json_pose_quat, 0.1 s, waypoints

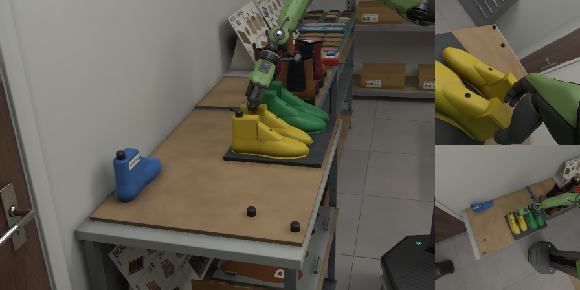R 575 -458 145, 18 -31 -93, 87 49 0, 54, tips 15 12 125, 23 81 126, 7 81 126, -10 41 66. Base. Camera 1765 684 746, -61 -68 -41, -73 68 -7
{"arm": {"position": [0.575, -0.458, 0.145], "rotation": [0.159, 0.495, 0.849, -0.090], "gripper": 0.054, "thumb": [0.015, 0.012, 0.125], "index": [0.023, 0.081, 0.126], "middle": [0.007, 0.081, 0.126], "ring": [-0.010, 0.041, 0.066]}, "base": [0.000, 0.000, 0.000]}

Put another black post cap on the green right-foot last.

{"arm": {"position": [0.573, -0.457, 0.182], "rotation": [0.161, 0.492, 0.851, -0.091], "gripper": 0.055, "thumb": [0.015, 0.012, 0.124], "middle": [0.007, 0.082, 0.126], "ring": [-0.010, 0.041, 0.065]}, "base": [0.000, 0.000, 0.001]}
